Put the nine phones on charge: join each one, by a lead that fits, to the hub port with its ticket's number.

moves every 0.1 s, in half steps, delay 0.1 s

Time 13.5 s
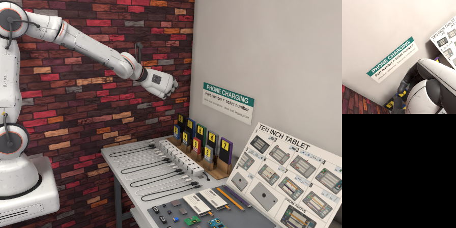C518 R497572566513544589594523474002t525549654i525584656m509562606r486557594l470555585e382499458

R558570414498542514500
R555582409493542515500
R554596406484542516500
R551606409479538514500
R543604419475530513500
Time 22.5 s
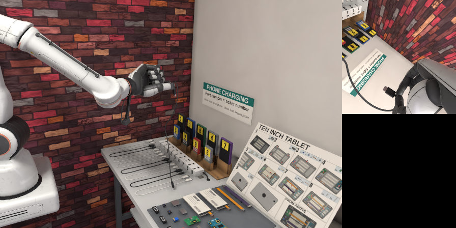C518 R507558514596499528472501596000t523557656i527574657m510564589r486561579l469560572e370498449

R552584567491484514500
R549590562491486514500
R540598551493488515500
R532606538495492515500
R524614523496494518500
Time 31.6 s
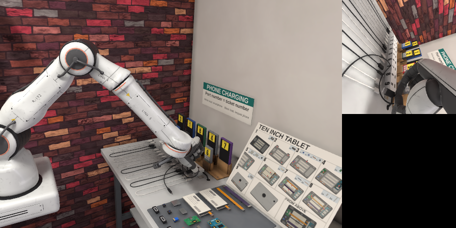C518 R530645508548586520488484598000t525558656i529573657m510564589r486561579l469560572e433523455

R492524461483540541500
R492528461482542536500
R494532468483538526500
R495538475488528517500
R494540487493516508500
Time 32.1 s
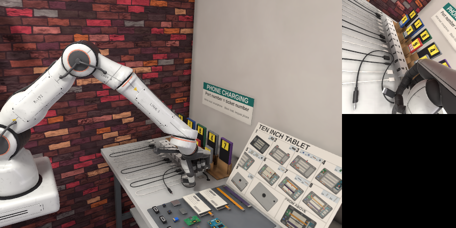C518 R528654496517598495526501597000t524558656i528573657m510564589r486561579l469560572e434525457

R495536496
R496520501498500499500t501508494i500494495m499499504r500499502l501499502
Rt501498497i499504498m499499508r500498506l501497506
R498500499t501491500i498511500m500496512r500495510l502495509
Rt501490500i498512501m500499512r500497511l501498509
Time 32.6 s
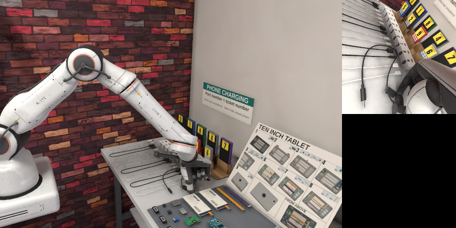C518 R527661494512599491532505594000t524557654i527575655m509562595r486559584l469557576e437528457

Rr500499507
Ri500502500m500501503r500500503l500500503
Rm500501502r500500502
hold
hold
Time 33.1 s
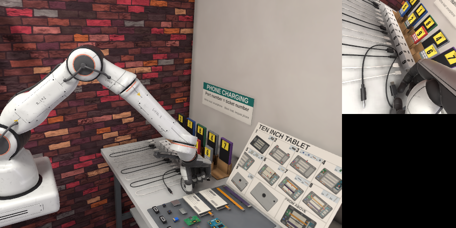C518 R527662494512599490532505595004t524548654i525585656m509561605r486557593l469555584e437528457

R498496499t500501500
R498482499501500503500
R501468498506502508500
R506474496514506521500
R510488495522508535500
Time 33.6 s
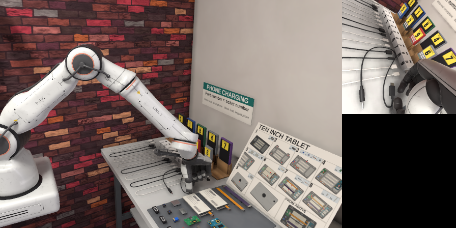C518 R527658494510599492533504594004t524548654i526585656m509562606r486557594l469555584e436527457

R511498491524506544500
R511498491519504546500
R509498492510500545500
R508498494505496542500
R506498494502494532500
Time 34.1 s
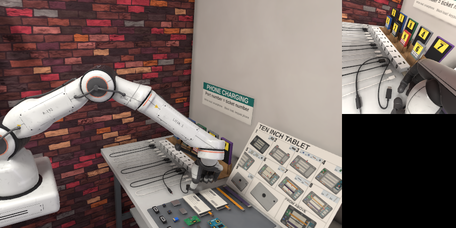C518 R528656494472596508535503594004t524548654i526585656m509562606r486557594l470555584e449545452

hold
R498500499
hold
hold
hold
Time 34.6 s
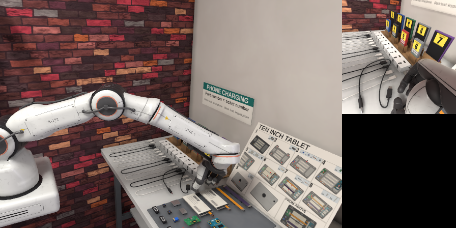C518 R528656493459591508532507594004t524548654i526585656m509562606r486557594l470555584e454556452

hold
hold
R497500501
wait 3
R493496496510522503500t500501500i500499500
R490494492517542506500t500505498i500496498m500500497r500501498l501501498
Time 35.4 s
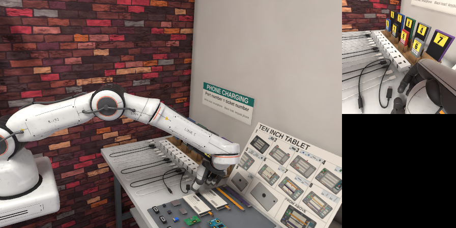C518 R528656493459591508532507594004t524548654i526585656m509562606r486557594l470555584e454556452

R487492487520552504500t500502499i500498499m500500499r500500499l501501500
R487494489518554504500t501505498i501495498m500500497r500500497l501501498
R486496491513556504500t500498501i500501501m500500502r500500501l500500502
R485494493509554505500
R484494492503554503500
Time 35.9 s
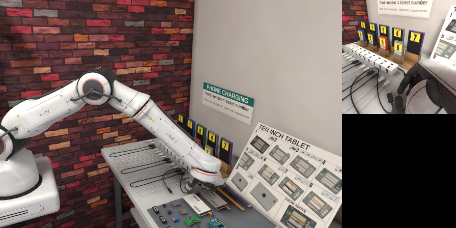C518 R526655493466585540571496570000t525553653i526581655m509562603r486557592l470556583e447541445

R484494492499554504500t500499501
R483492494492554504500
R483492494488554504500
R480490496484554505500
R480494496481550506500
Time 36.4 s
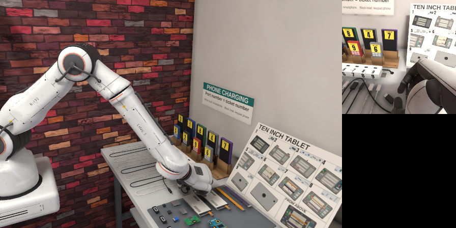C518 R523654491487585551597500526002t524550654i526584656m509562606r486557594l470556585e434524447

R484508497484538505500
R488524498486528504500
R494520500491514503500
R497506503
R501498503498500499500
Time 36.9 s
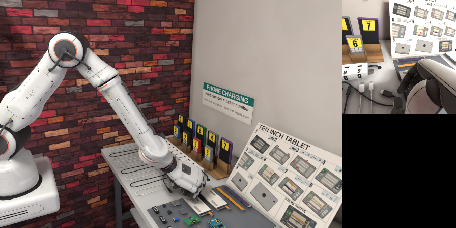C518 R520657489498590543600506492002t524550654i526584656m509562606r486557594l470556585e426517454

hold
R500496500
hold
hold
hold
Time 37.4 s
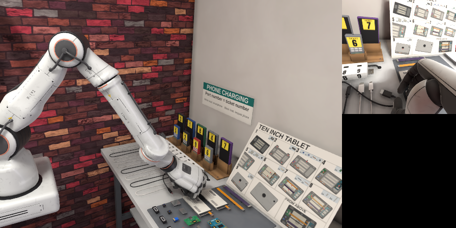C518 R521657489498591542600506492002t524550654i526584656m509562606r486557594l470556585e426517454

hold
R503512511
R508524520
R506528515
R503518503
R498508499
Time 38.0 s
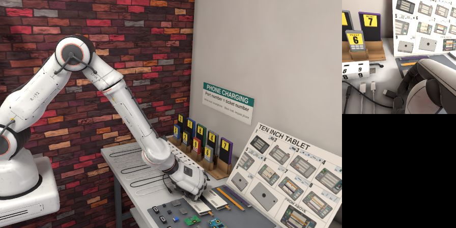C518 R522662492499591542600505492002t524550654i526583656m509562606r486557593l470556585e430521456

Rt500503500i500498500r500500501
Rt500505500i500496500
Rt500505500i500496500
Rt500504500i500496500
Rt500503500i501495500
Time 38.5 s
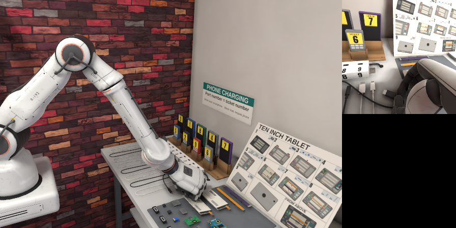C518 R523662492499591541600505492000t525555655i526580656m509562606r486557593l470556585e430521456

Rt500503500
Rt500504500i501495500
Rt500503498i500497498m499500499r500501500l500500499
Rt501510494i501490494m500500496r500501497l500500496
Rt503516489i503484489m500499495r500500496l501500496
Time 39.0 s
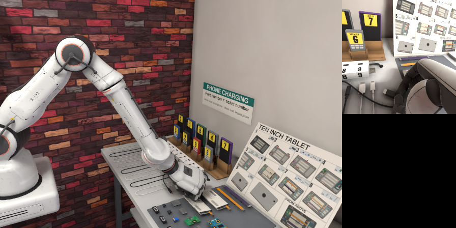C518 R523662492499591541600505492000t524557655i526576657m509562605r486557593l469556584e430521456

Rt503518489i504483489m500500495r500500496l501501496
R494496500t503519489i504482489m500500495r500500496l501501496
R494486500m500500496r500500496
R496468501t503517490i504484490m500500496r500501496l501501497
R496458499t502513493i502488493m500500496r500501496l500501497
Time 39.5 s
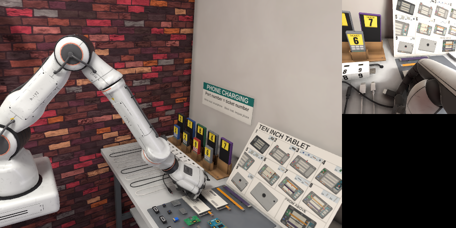C518 R522660493498591542600505492000t524557655i526576657m509562597r486557587l470557578e429520456

R497470497t502509495i502492495m500500496r500501496l500501497
Rt502510495i502491495m500500496r500501496l500501497
Rt502509495m500500496r499501496l500501497
Rm500501497r499501497
R497492501501496498500m500502498r499502498l500501499
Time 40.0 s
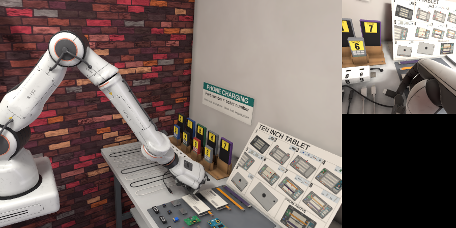C518 R522655492498591542600506492000t524557655i527576657m509562590r486559580l469559573e426517456

R495464509494482487500i501492495
R491436516487466475500
R487428519483458469500t502510495i502491495r500501500
R487438519483456469500t502512494i502489494
R487450519483456469500t502514493i502487493
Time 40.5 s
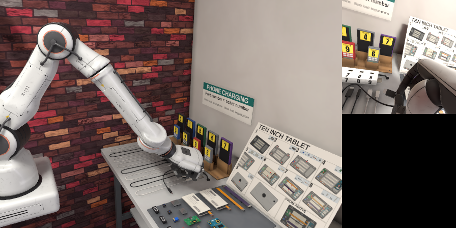C518 R521643495506594533598488518000t524557655i526576657m509564589r486560579l469560572e419512455

R486460517481456468500t503516491i503485491
R484468516481458468500t503517490i503484490
R486472517481458468500t503519489i504482489
R484476516481460468500
R484476516481462468500
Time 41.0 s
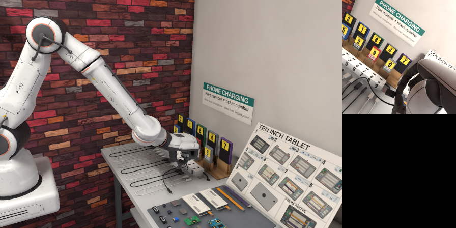C518 R519633499525595520575468558000t523557655i527576657m509564589r486561580l469560572e412508454

R484476516480462466500t504520489i504482489
R484478516480462464500
R488482517480464464500
R491488520480464466500
R496494526480464464500
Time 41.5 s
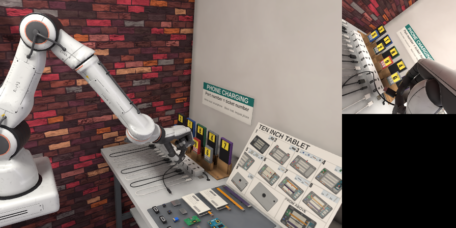C518 R516627504550586514538464585000t523557655i526575657m509564589r486561580l469560572e408506454

R499500529481464462500
R504508533481466462500
R509514537481466462500
R512522540481466460500
R517526539483466461500
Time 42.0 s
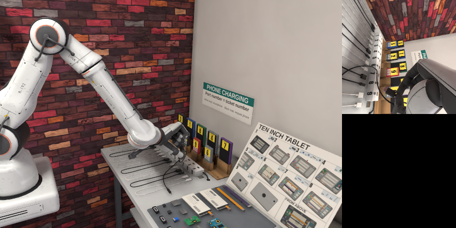C518 R519628513572566519496476597000t523557655i526575657m509564589r486561580l469560572e413509456

R527530540486468460500
R536532543488472460500
R544534540490478467500
R550536533492484472500
R546532526496490480500
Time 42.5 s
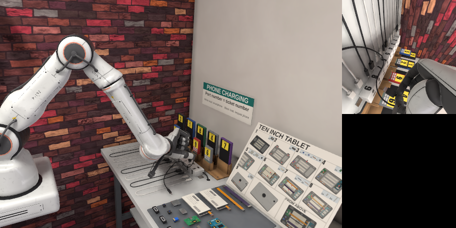C518 R529636525585542532467496594000t523557655i526575657m509564589r486561580l469560572e428520461

R537528521497494489500
R522514511499496496500
hold
R499496497t504519489i504483489r500501499
Rt504514492i503487493m500501499l500500499
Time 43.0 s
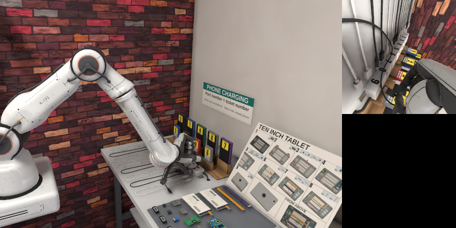C518 R536640529586536535462500593000t523557655i526575657m509564589r486561579l469560572e437529464

Rt503510494i502491495m500501498r500501498
Rm500500499r499501499
Rl501500500
R499496497t502510495m500500501
hold
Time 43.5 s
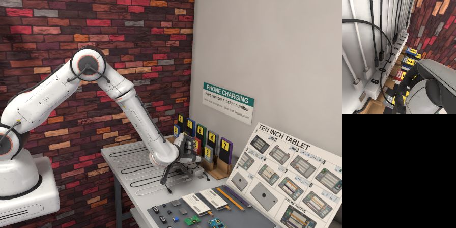C518 R537640529586536535462500593000t523557655i527575657m509564588r485562578l468560571e437529464

hold
hold
R499500497499486483500
R499500497498476468500
R497502497499482477500t503511494i502490495r500500501l501500501
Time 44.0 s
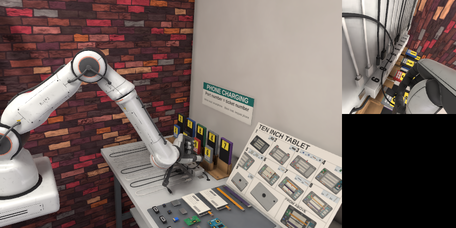C518 R537640529587526542455506589000t523557655i527575657m509565588r485562578l468560571e439532462

R498498499t503513493i502488493
Ri502489494
Rt502510494i501491495r500500499
R498500499
R498506499
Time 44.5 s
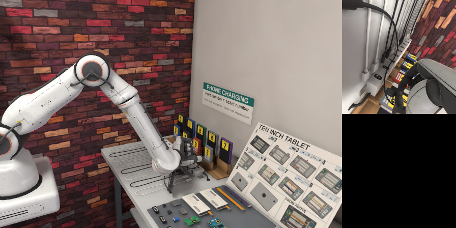C518 R536640529586523545452507588000t524557655i527575657m509565588r485561579l469560572e440533462

R498514499
R498514499
R498508499
R498504499
R498506499t503511494i502490495
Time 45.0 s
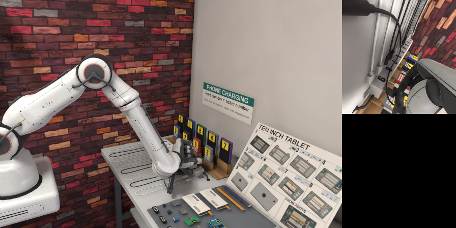C518 R537642530586523545452507588000t523557655i527575657m509565588r486561579l469560572e442535462

R498506499498500499500t503513493i502488493
R496506499t503515492i502487492
R496506499500500500500t504517491i503485491
Rt505519489i504483489
Rt505521488i504482488
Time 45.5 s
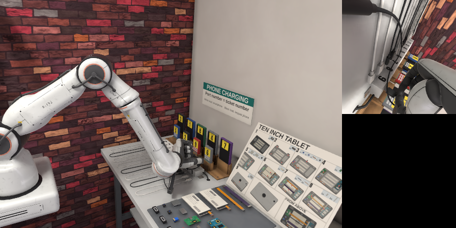C518 R537643530586523545452508588000t523557655i526575657m509565588r486561579l469560572e442535462

R496504499
R496498499
R496490499
R497490501
R501494503t504517491i503485491
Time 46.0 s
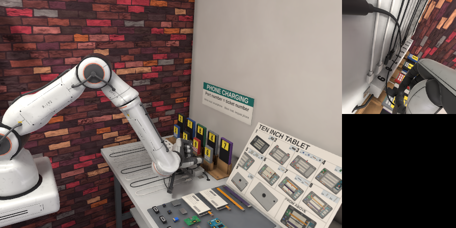C518 R537642530586523545452508588000t523557656i526575657m509565588r486561579l469560572e441534462

R501502503t503512493i502489494m500500499r500501499l500500499
R500504500t503510494i502491495
R498504499
R498504499m500500501l501500500
R498506499
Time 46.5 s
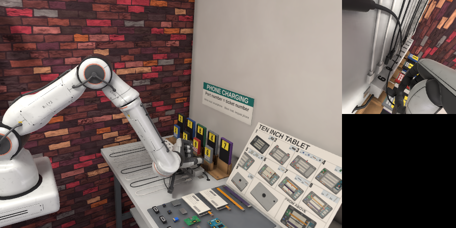C518 R537643530586523545452508588000t523557656i527575657m509565588r486562578l468560571e442535462

R497508497t502512494i501489494r500499501l501500501
R497506497t503514492i502487492
Rt503516491i502485491
Rt504518490i502483490
Rt503519489i499481488
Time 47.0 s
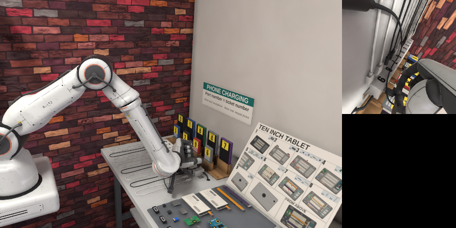C518 R537643531586523545452508587000t524558655i531576658m509565589r486561579l468560572e442535463

Rt504520488i501481487
Ri504481488
hold
Rt507528482i505474481m500499501
R497504497t508530480i506472479
R496506494
hold
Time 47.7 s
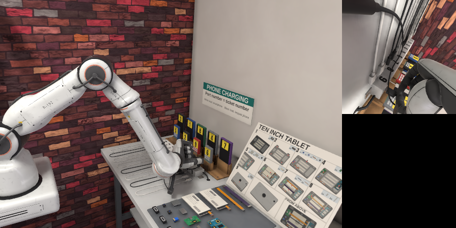C518 R537643530586523545452508588000t522558655i527575657m509564589r486561579l468560572e442536462

R496508494m500500499
R496508494
R496512494
R496516494
R496520494
